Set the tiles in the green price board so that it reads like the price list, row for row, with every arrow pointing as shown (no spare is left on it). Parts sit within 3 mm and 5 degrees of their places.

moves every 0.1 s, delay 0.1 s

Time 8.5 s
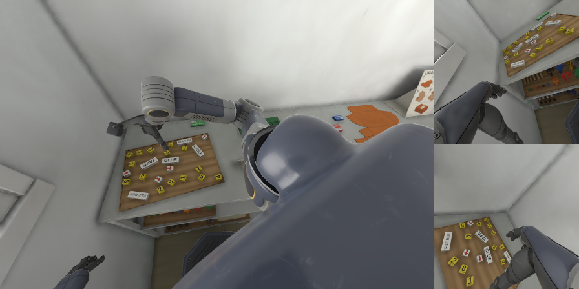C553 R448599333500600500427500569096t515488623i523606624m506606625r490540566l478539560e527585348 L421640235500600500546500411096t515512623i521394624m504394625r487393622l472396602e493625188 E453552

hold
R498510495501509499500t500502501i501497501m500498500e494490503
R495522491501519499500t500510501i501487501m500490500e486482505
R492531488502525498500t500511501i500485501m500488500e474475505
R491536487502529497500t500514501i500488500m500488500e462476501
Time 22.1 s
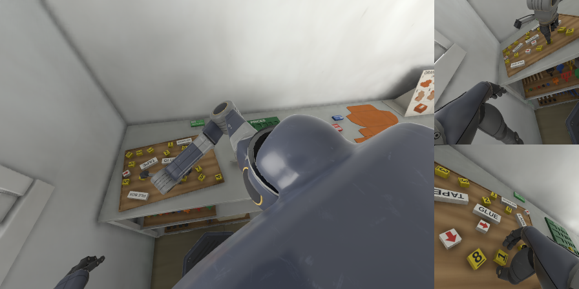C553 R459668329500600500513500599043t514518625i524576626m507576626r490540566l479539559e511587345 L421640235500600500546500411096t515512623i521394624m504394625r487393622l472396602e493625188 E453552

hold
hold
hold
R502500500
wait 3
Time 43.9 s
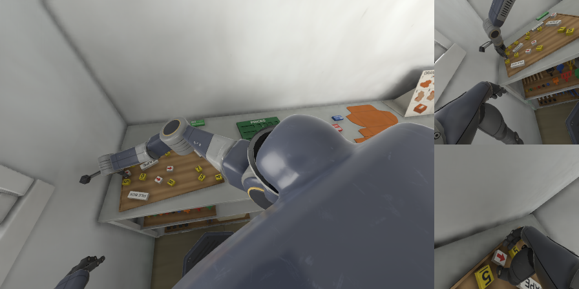C553 R385668337500600501437499577043t515518624i524576625m507576625r490541566l479539560e475585322 L421640235500600500546500411096t515512623i521394624m504394625r487393622l472396602e493625188 E453552

R501509499i500489500m500489500
R501503499t500500501i500499500m499500500
Rt501508498i499497499m499497498r500500499l500500499
Rt502522493i498490497m499490496r500500497l501500497
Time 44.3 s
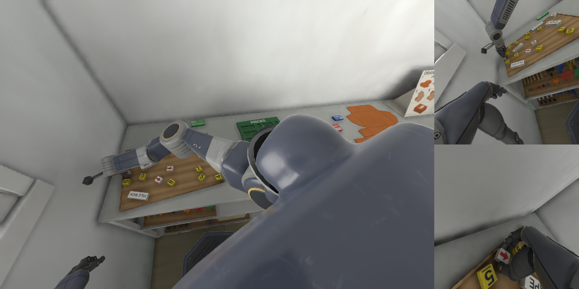C553 R385671336500600500436500577028t515525624i524568625m506568625r490541566l479539560e474587321 L421640235500600500546500411096t515512623i521394624m504394625r487393622l472396602e493625188 E453552

R501497500t504535485i498482494m499482493
R501493500t503532486i498482494r500500497l501501497
R501486500m500484493r500500497l501500497
R504482500500501500500l500500498
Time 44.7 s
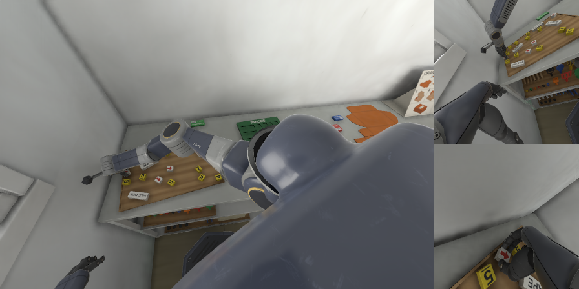C553 R385669336500600500436500577020t516531623i523566625m505565624r490540563l479540556e475587322 L421640235500600500546500411096t515512623i521394624m504394625r487393622l472396602e494625188 E453552

R519482504500505500500t503531487m500484494r500500497l500500498e512487521
R536485509500509500500t503529488i498484495m499485494r500500497l500500498e524486531
R551488513500513500500t503527489i498485495l500501498e533490534
R559492514500515500500t502525490i498486496m499487495r500501497l500501498e538493532
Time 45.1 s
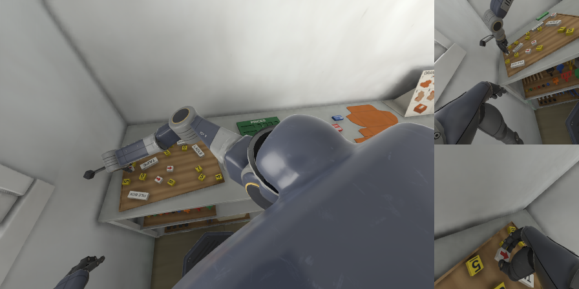C553 R396662339500600500444500583020t516530623i524565625m507565624r490540559l479540553e481581331 L421640235500600500546500411096t515512623i521394624m504394625r487393622l472396602e493625188 E453552

R562494514500516500500t502524491i498487496m499488495e540495528
R562496514500516499500t502523492i498488497m499488496l500501499e541497524
R562496515499516499500t502522493m499489496r499501499l500501499e541497520
R562497515499516499500t502521493e543498517
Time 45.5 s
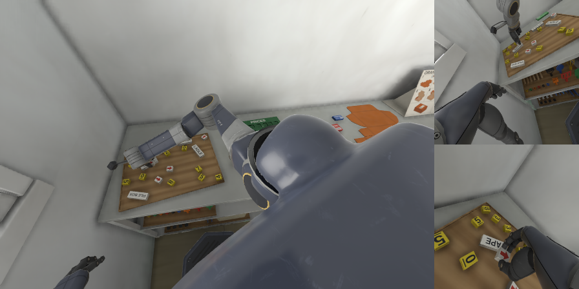C553 R421660345500600500464500593021t515530623i523566625m506565625r490541557l478541552e498579343 L421640235500600500546500411096t515512623i521394624m504394625r487393622l472396602e493625188 E453552

R562497515500516500500t502520493i499489496m500490496r500501499e544498514
R562498514500516500500t501519494i499490497r500502499e544498511
R561498515500516499500t501518494m500491497e545497508
R561499514500516499500i499491497e544498504
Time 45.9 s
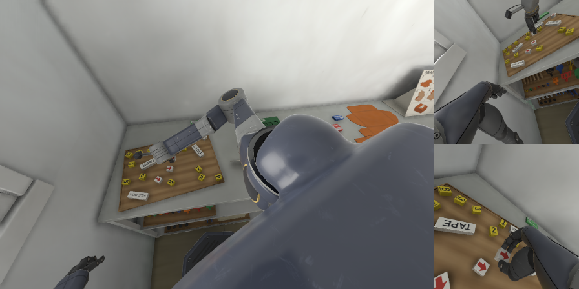C553 R448659352499600500488500599021t515530624i523565625m506565625r490543556l478541551e517577349 L421640235500600500546500411096t515512623i521394624m504394625r487393622l472396602e493625188 E453552

R561499514500516499500e546495502
R561498514500516499500e547494499
R561499514500516500500t502520493i499489497m500490496e547494495
R561499514500516500500t502522493m500489496e547492492
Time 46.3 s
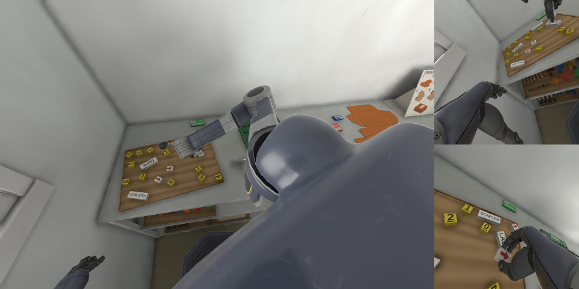C553 R475658358500600500512500599021t515530624i523565625m506565625r490543556l478542551e538576350 L421640235500600500546500411096t515512623i521394624m504394625r487393622l472396602e493625188 E453552

R560499514500516499500t502524492i499487496m500487495e546492489
R560499514500516499500m499487495e544491486
R560500514500516499500t502523492e543488484
R560500514500515500500t502522493i498488497m499488496e540487481
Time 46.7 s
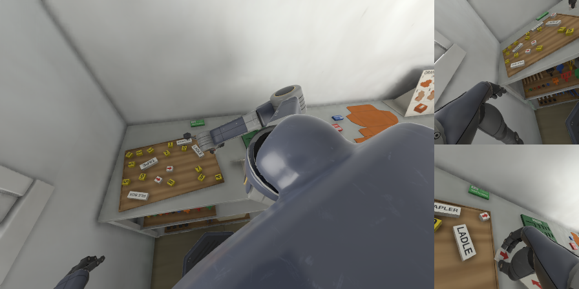C553 R501659365500600500535500594020t515530624i524565625m506565625r490543556l478542551e558572345 L421640235500600500546500411096t515512623i521394624m504394625r487393622l472396602e493625188 E453552

R560499514500515500500t501521493i498489497
R560499514500516499500m500489496
R560500514500516499500t501519494i499490497m500490496e532490476
R560500514500516500500t501518494i499491497m499491496e527488477
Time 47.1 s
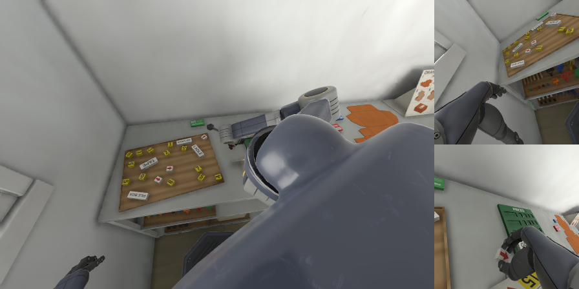C553 R527659371500600500556500583021t515529624i524565625m507565625r490543556l478542551e576568336 L420640236500600500546500411096t515512623i521394624m504394625r487393622l472396602e492625188 E453552

R560500514500516500500t501517495i499492498e524490477
R560500514500516499500t501516495m499492497e520493479
R560501513501515499500e516495481
R560501514501515500500t501517495e514494483
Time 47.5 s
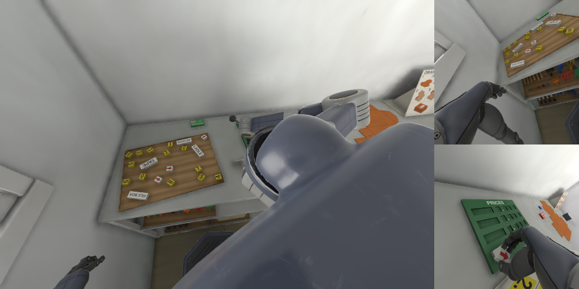C553 R554659378500600500574500567021t515529624i524565625m506565625r490543556l478542551e586563326 L420640236500600500546500411096t515512623i521394624m504394625r487393622l472396602e492625188 E453552

R560501514500516500500e511497486 Le500500500
R559501514500516500500e507501490
R560502514500516499500e505504492
R560503513500515499500e503508495
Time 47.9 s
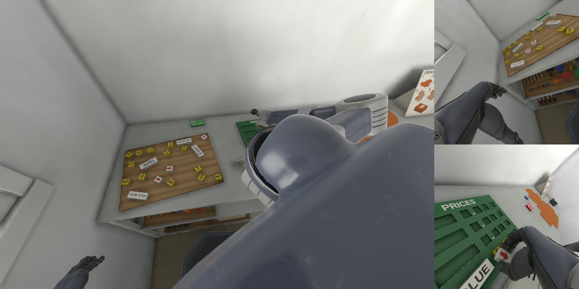C553 R580660384500600500588500547021t515529624i524565625m506565625r490543556l478542551e591562319 L420640235500600500546500411096t515512623i521394624m504394625r487393622l472396602e492625188 E453552

R559504513501515500500e500511500
R556505513501515500500e497512503
R546506511500512500500
R534508508500509499500
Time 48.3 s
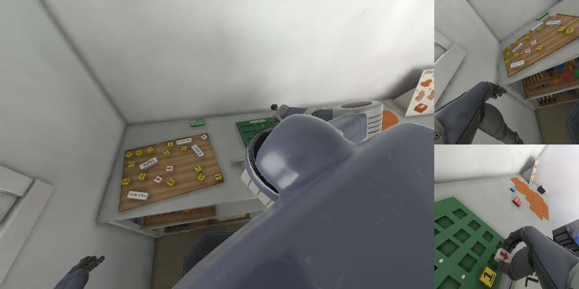C553 R605663390499600500596501526021t515529624i524565625m506565625r490543556l478542551e591566318 L420640235500600500546500411096t515512623i521394624m504394625r487393622l472396602e492625188 E453552

R518509504501505499500
R505509500
R500506499
R499503499
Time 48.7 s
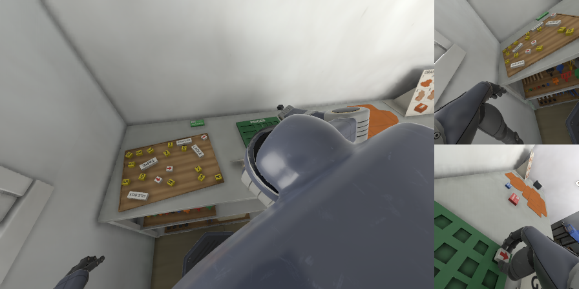C553 R612667392500600500598500520021t515529624i524565625m506565625r490543556l478542551e589572320 L420640235500600500546500411096t515512623i521394624m504394625r487393622l472396602e492625188 E453552

hold
R500500499
hold
hold
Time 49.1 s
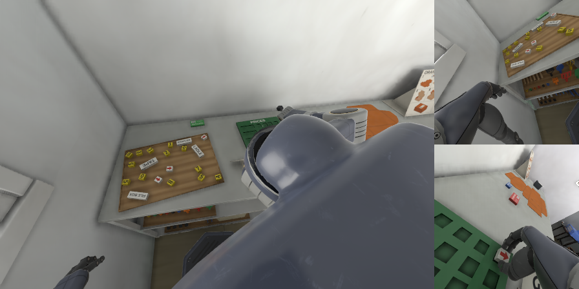C553 R612668392500600500598500520021t515529624i524565625m506565625r490543556l478542551e589573320 L420640235500600500546500411096t515512623i521394624m504394625r487393622l472396602e492625188 E453552

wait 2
R499499499
R498498499
hold
R499499498
hold
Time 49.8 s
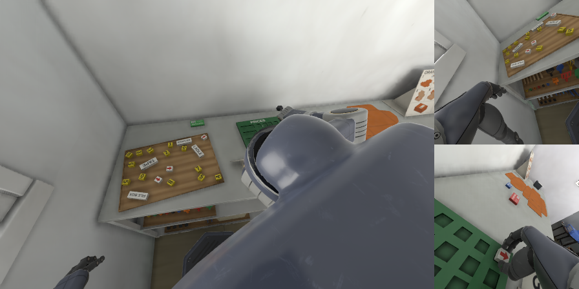C553 R612668392500600500598500521021t515529624i524565625m506565625r490543556l478542551e589573320 L420640235500600500546500411096t515512623i521394624m504394625r487393622l472396602e492625188 E453552

R500499499
hold
R500501499
R501504498
R501505498
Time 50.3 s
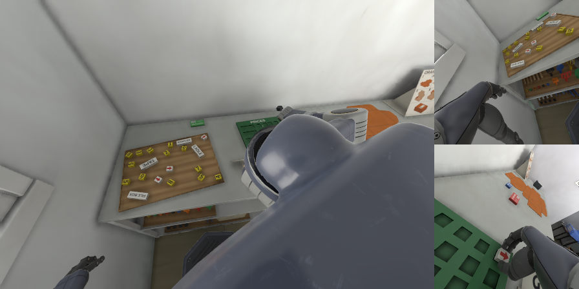C553 R612668392500600500598500520021t515529624i524565625m506565625r490543556l478542551e589573320 L420640235500600500546500411096t515512623i521394624m504394625r487393622l472396602e492625188 E453552

R500505498
R499504499
R499503499
R500501499
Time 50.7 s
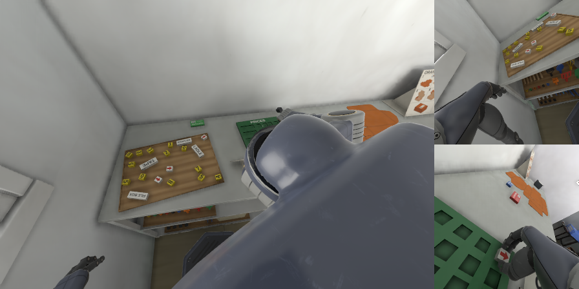C553 R612671391500600500598500521021t515529624i524565625m506565625r490543556l478542551e588575320 L420640235500600500546500411096t515512623i521394624m504394625r487393622l472396602e492625188 E453552

R500500499
hold
hold
R500499499t501508498i499496499m500495498
Rt501500500i500500501m500499500
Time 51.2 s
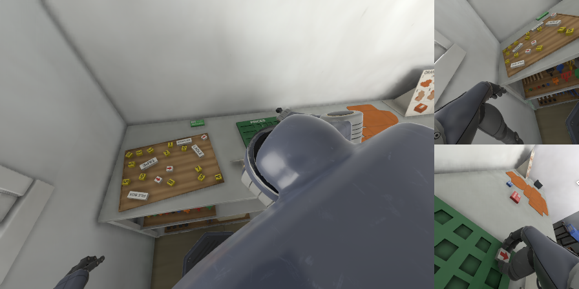C553 R612671392500600500598500520021t515529624i524565625m506565625r490543556l478542551e588575321 L420640235500600500546500411096t515512623i521394624m504394625r487393622l472396602e492625188 E453552

Rt500499500i500502500m500502500
R500498499t500498500i500503500m500503500
R500497499t500497500i500504500m500504500
R499494499t500492500i500508500m500508500r500499502l500499501
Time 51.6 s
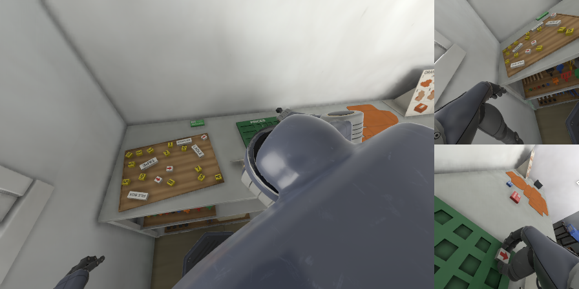C553 R612671391500600500598500520026t516526624i524567626m506567625r490543556l478542551e588575321 L420640235500600500546500411096t515512623i521394624m504394625r487393622l472396602e492625188 E453552

R495485498t500490500i500510500m500510500r500498505l501497503e503487500
R488476497500499500500r500499504l501498505
R470477495500497500500r500498506
R452483492500496500500r500499505l500500502
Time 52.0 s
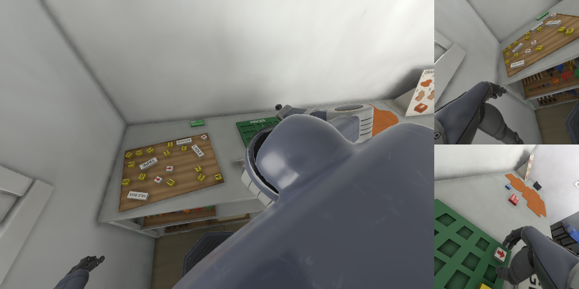C553 R608664391500600500598500521046t515517624i524577626m506577625r490542560l479539555e590570320 L420640235500600500546500411096t515512623i521394624m504394625r487393622l472396602e492625188 E453552

R442489491500495500500r500499504l500500502e497487506
R440492491499494500500e493491511
R440495490499494500500r500500502l500500502e491495512
R439497490500494501500e488499516 Le501498499
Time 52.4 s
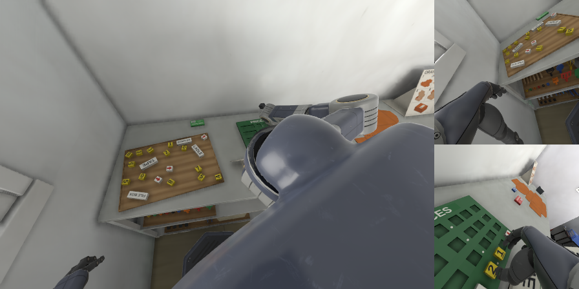C553 R583659387501600500596499529047t515516624i524578626m506578625r490541565l478539557e589564322 L420640235500600500546500411096t515512623i521394624m504394625r487393622l472396602e492625188 E453552

R440498491500495501500l501500502e484501519
R440498490500495500500e481506520
R440499490500494500500e478507521 Le500500500
R440501490499494501500e474508523
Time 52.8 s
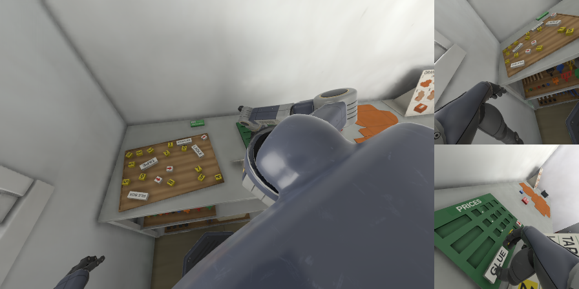C553 R557659384500600500593499537047t515516624i524578626m506578625r490541566l479539559e582565330 L420640235500600500546500411096t515512623i521394624m504394625r487393622l472396602e492625188 E453552

R440501491499494501500e471509523
R440500491500494500500e468511522
R440502489500495500500e463512522
R439502490500495500500
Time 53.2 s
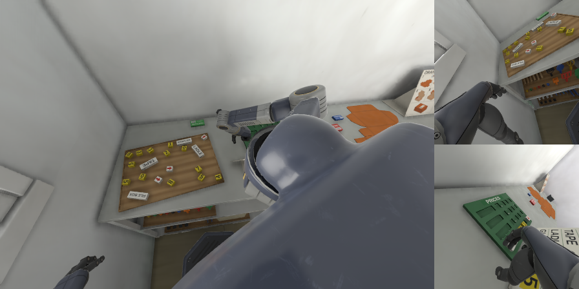C553 R531659380500600500589500545047t515516624i524578626m506578625r490541566l479539559e570569340 L420640235500600500546500411096t515512623i521394624m504394625r487393622l472396602e492625188 E453552

R440503490500494500500
R440503490500494501500
R440504490500494501500e453512512
R441505490500494500500e448508510
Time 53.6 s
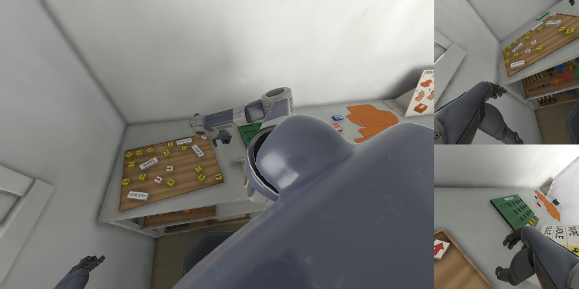C553 R504661376500600499585500553047t515516624i524578626m506578625r490541566l479539559e552575347 L421640235500600500546500411096t515512623i521394624m504394625r487393622l472396602e493625188 E453552

R442506491500495500500
R445508491500495500500
R457509492500496501500
R471510494501497501500
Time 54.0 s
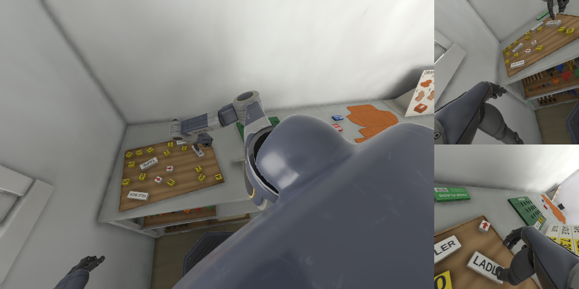C553 R480664372501600499581500559047t515516624i524578626m506578625r490541566l479539559e530580350 L421640235500600500546500411096t515512623i521394624m504394625r487393622l472396602e493625188 E453552

R486507497
R497504499
R501501500
hold
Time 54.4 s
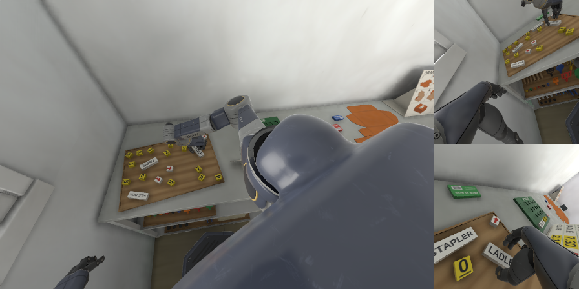C553 R474667372500600500579500561047t515516624i524578626m506578625r490541566l479539559e522583349 L421640235500600500546500411096t515512623i521394624m504394625r487393622l472396602e493625188 E453552

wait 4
R501499499
hold
hold
hold
R500506499t500508500i500491500m500492500e496502499
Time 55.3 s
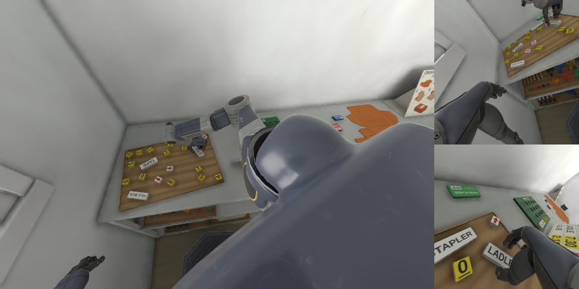C553 R475667372500600500579500561047t515516624i524578626m506578625r490541566l479539559e523583349 L421640235500600500546500411096t515512623i521394624m504394625r487393622l472396602e493625188 E453552

R500512500t500512500i500487500m500488500e494504498
R500510499t499508500i500492500m500492500
Rt500509499i499495499m500496499r500500499l500500499
R500500499t502521494i499490497m500491497r500500497l500500498
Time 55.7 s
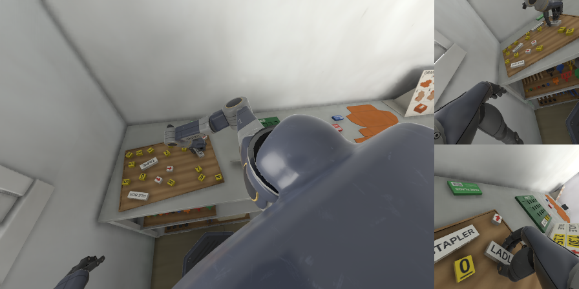C553 R475671372500600500580500561029t515525624i524568626m506568625r490541566l479539559e521584348 L421640235500600500546500411096t515512623i521394624m504394625r487393622l472396602e493625188 E453552

Rt504533487i498483494m500485494l500500497
R501496499t504532487i498483494m499485494r500500497
R501492499t503530488i498482494m499484494r500500497l501501497
R500487499t503528490i498483495m499485495r500500497
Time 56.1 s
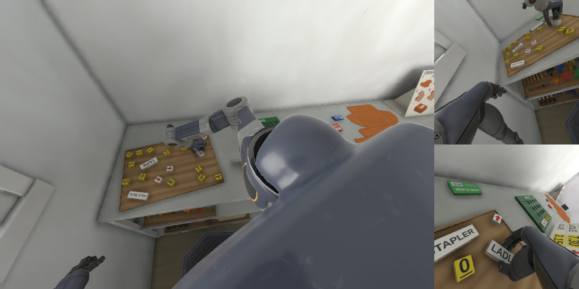C553 R475670372500600500579500561024t516528624i523567625m506567625r490540563l479539556e521584348 L421640235500600500546500411096t515512623i521394624m504394625r487393622l472396602e493625188 E453552

R502482500500499500500t502525491i498485495m500487495r500500497l501501498
R515480504500494499500t502521493i498488497m500490496r500500497l500500498
R529481507500489500500t501517495i499490498m500492497l500500498e534479507
R543485510500484500500t501514496i499492498m500494498r500501497l500500498
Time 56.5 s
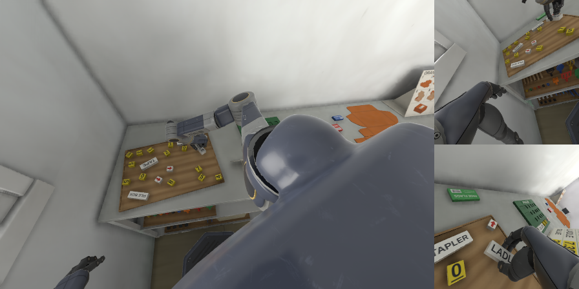C553 R479663373500600500576500565025t516528624i523567625m506567625r490540559l479540553e526580350 L421640235500600500546500411096t515512623i521394624m504394625r487393622l472396602e493625188 E453552

R552489513500481500500t501512497i499493498m500494498l500501498
R556493514499479500500t500510497i499494498m500495498e560474492
R556495514500479500500t501511497i500493498r499501499e558473486
R555497513500479500500t501515496i499492498m499493498l500501500e556475480
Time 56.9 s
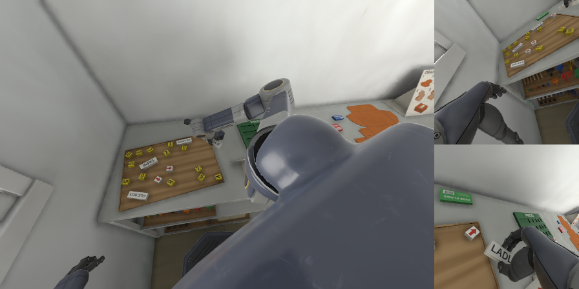C553 R501659379500600499554500584026t515526624i523567625m507567625r490541557l479541551e549569349 L421640235500600500546500411096t515512623i521394624m504394625r487393622l472396602e492625188 E453552

R555498513500479500500t502520494i499490497m499491497r499501499e557482472
R555499514500479500500t502522493i498489497m499490496r500501499e555488466
R555500514500479500500t502523493i499488497m500490496e544485467
R555501514501480500500t502522493e534480470
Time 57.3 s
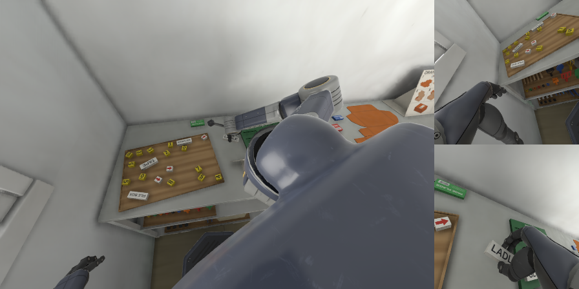C553 R525659385500600499524501597025t515527624i523567625m506567625r490542556l478542551e574561337 L420640235500600500546500411096t515512623i521394624m504394625r487393622l472396602e492625188 E453552

R554502514501480500500e524480475
R553505513500479500500e515482482
R550507512500480501500t502520494i498490497m499491497e507485490
R540509510501484501500
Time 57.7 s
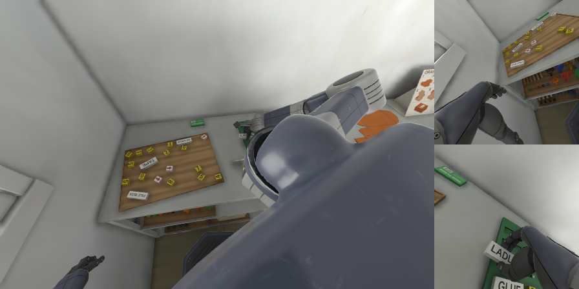C553 R549661392501600499493501600025t515527624i524566625m507567625r490543556l478542551e585553327 L420640235500600500546500411096t515512623i521394624m504394625r487393622l472396602e492625188 E453552

R527512507500489500500t502519495m499492497
R513511503500495500500t502518495
R503509500i499491497
R499506499
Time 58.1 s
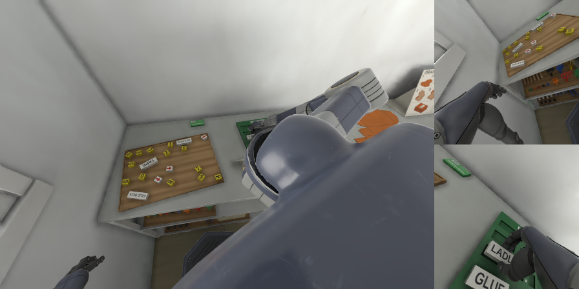C553 R559666394501600499480501598025t515527624i523566625m506567625r490543556l478542551e585552327 L420640235500600500546500411096t515512623i521394624m504394625r487393622l472396602e492625188 E453552

R499503499
R499501499
Rt502520494i499490497m500491497
hold
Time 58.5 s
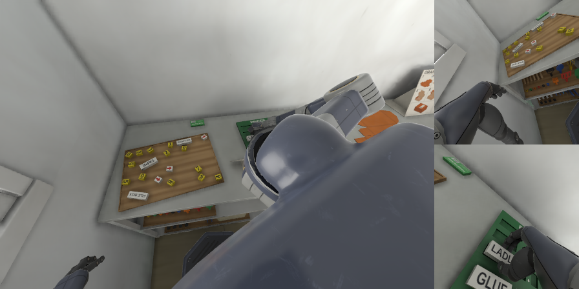C553 R559668394501600500480500598025t515527624i523566625m506567625r490543556l478542551e585555326 L420640235500600500546500411096t515512623i521394624m504394625r487393622l472396602e492625188 E453552

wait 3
R500501499500499500500
R499504499500498500500
R499505499
R500505499
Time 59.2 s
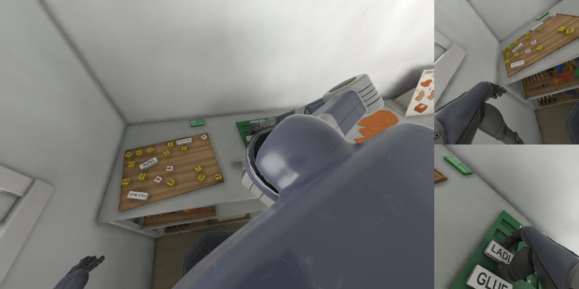C553 R559669395501600500479500598025t515527624i524566625m506567625r490543556l478542551e585556327 L420640235500600500546500411096t515512623i521394624m504394625r487393622l472396602e492625188 E453552

R500504499
R500503499
hold
hold
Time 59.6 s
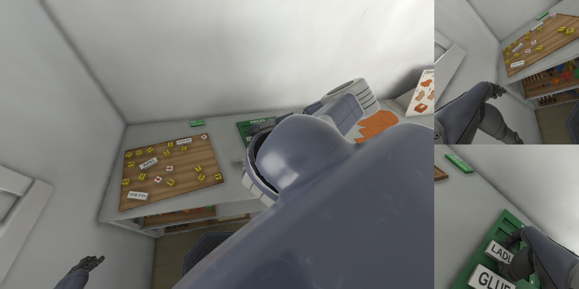C553 R559671395501600500479500598025t516527624i524566625m506567625r490543556l478542551e585558327 L420640235500600500546500411096t515512623i521394624m504394625r487393622l472396602e492625188 E453552

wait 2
Rt501510498i500495499m500495499
R500499499t500499500i500499500m500499500
Rt500498500i500502500m500501500
R500499499t500498500i500503500m500503500
R500497499t500497500i500504500m500504500
R500494499t500493500i500507500m500507500r500499502l500499501
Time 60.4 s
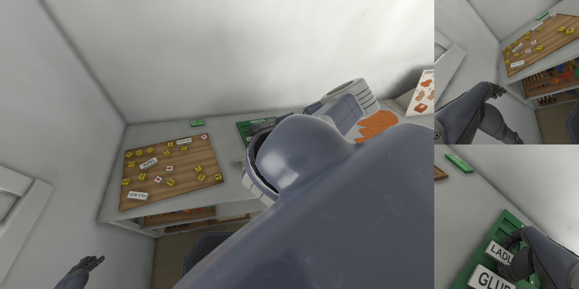C553 R559671395501600500479501598029t516524624i524568625m506568625r490543556l478542551e585558327 L420640235500600500546500411096t515512623i521394624m504394625r487393622l472396602e492625188 E453552

R497485497500498500500r500497503l500500503
R491477494500495501500t500496500m500504500r500498506l500499503
R474478486500487501500r500499504l501498506
R459483478500478502500r500500503
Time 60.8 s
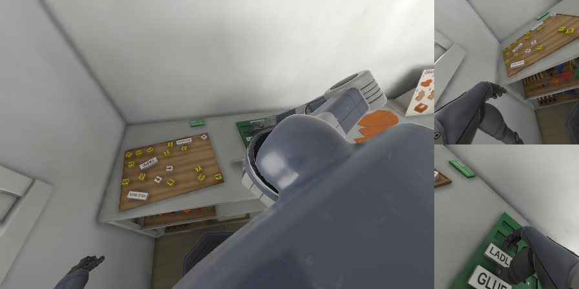C553 R557665394500600500475500597042t515518624i524575625m506575625r490540559l478541554e585552326 L420640235500600500546500411096t515512623i521394624m504394625r487393622l472396602e492625188 E453552

R451488474499473502500r500500502l500500503
R448492472499472502500r500500502l500500502
R447495472499471502500r500500502
R448496473499471502500r500500502
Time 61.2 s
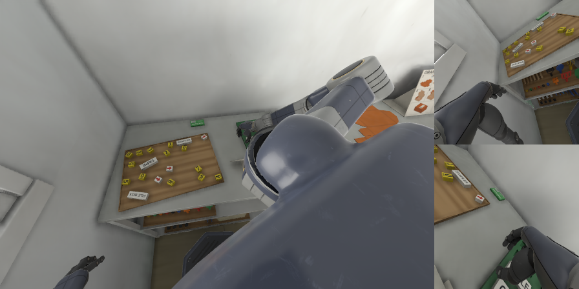C553 R537660384498600499442500581043t515518624i524575625m506575625r490540563l478540558e582546328 L420640235500600500546500411096t515512623i521394624m504394625r487393622l472396602e492625188 E453552

R448497473498472501500r500500502
R448498472498472501500e475497520
R447498472498472502500e473501520
R447499472498472502500e468501521
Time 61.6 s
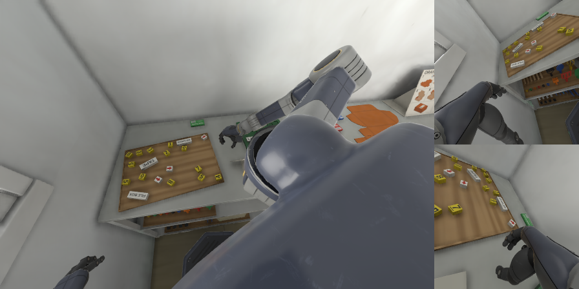C553 R514659372498600495413500549043t515518624i524575625m506575625r490540566l478539559e573544336 L420640235500600500546500411096t515512623i521394624m504394625r487393622l472396602e492625188 E453552

R448500472498471501500e462502522
R448500472498472500500e458504521
R447500472498472500500e460509518
R447500472498472501500e463516515
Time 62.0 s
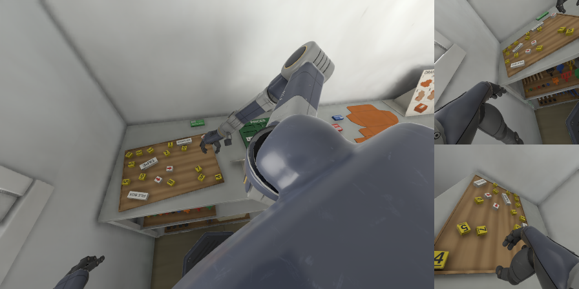C553 R491659360500600491400500508043t515518624i524575625m506575625r490540566l478539559e557545345 L420640235500600500546500411096t515512623i521394624m504394625r487393622l472396602e492625188 E453552

R448501472498472500500e463522513
R448502472498472500500e461526511
R448503473498472500500e459529508
R448503473498472499500e449527505
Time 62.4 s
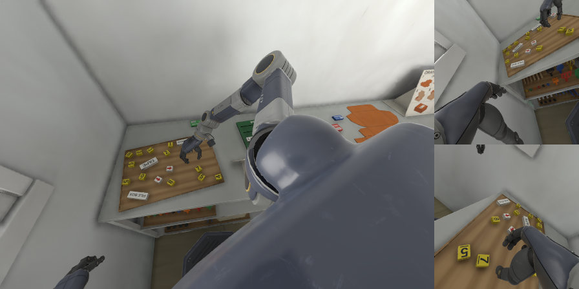C553 R468660348504599489406500465043t515518624i524575625m506575625r490540566l478539559e540554351 L421640235500600500546500411096t515512623i521394624m504394625r487393622l472396602e493625188 E453552

R448504472498472499500e444528499
R447505472499472499500e439526492
R449506473499473499500
R452507474499474499500
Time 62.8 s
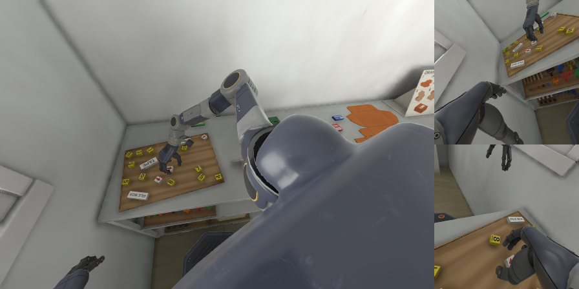C553 R446662337511599489429500429043t515518624i524575625m506575625r490540566l478539559e516566351 L421640235500600500546500411096t515512623i521394624m504394625r487393622l472396602e493625188 E453552

R463509479499480499500
R475509485500487500500
R488507493500493500500
R497504498
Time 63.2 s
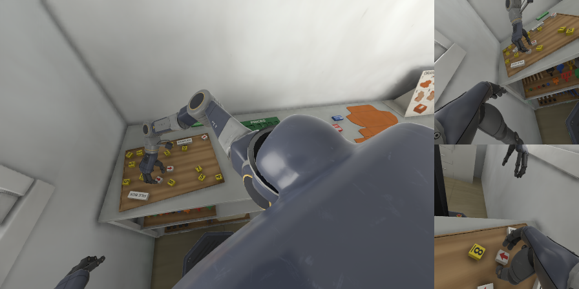C553 R430666328515598491454499411043t515518624i524575625m506575625r490540566l478539559e493575341 L421640235500600500546500411096t515512623i521394624m504394625r487393622l472396602e494625188 E453552

hold
hold
hold
R501506499501500501500t500504500i500497500m500496500
